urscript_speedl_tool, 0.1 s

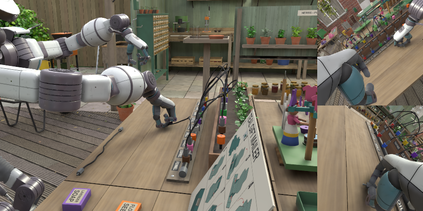R 27 493 1324, 9 99 -10, 74 0 67, 0, tips 22 43 132, 28 69 134, 8 54 88. L -112 264 1669, -1 100 0, -92 -1 39, 9, tips 24 -37 133, 26 -80 135, 9 -54 93. Base. Camera 499, 0 28 96, 100 1 0

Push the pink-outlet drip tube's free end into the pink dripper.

speedl(in_tool([-0.007, 0.000, -0.053, 0.00, 0.00, 0.00]), a=5) # right
rq_move(255) # right
set_thumb([0.000, 0.000, 0.000]) # right
set_index([0.000, 0.000, 0.000]) # right
set_middle([0.000, 0.004, -0.012]) # right
speedl(in_tool([0.000, 0.000, 0.000, 0.00, 0.00, 0.00]), a=5) # left
rq_move(235) # left
set_thumb([0.000, 0.000, 0.000]) # left
set_index([0.000, 0.000, 0.000]) # left
set_middle([0.000, 0.000, 0.000]) # left
set_base([0.000, 0.000, 0.00])
